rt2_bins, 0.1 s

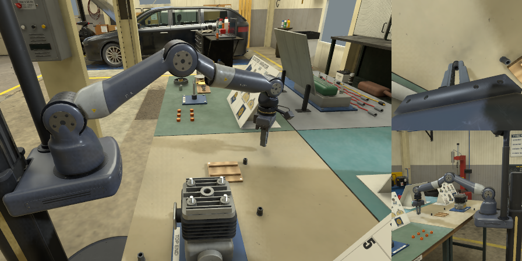R 718 -20 38, 0 -1 -100, -73 -68 0, 12. Base. Camera 243 -713 505, 25 86 -46, 96 -29 -3

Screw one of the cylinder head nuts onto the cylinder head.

0 116 115 138 128 127 124 238 128 128 128
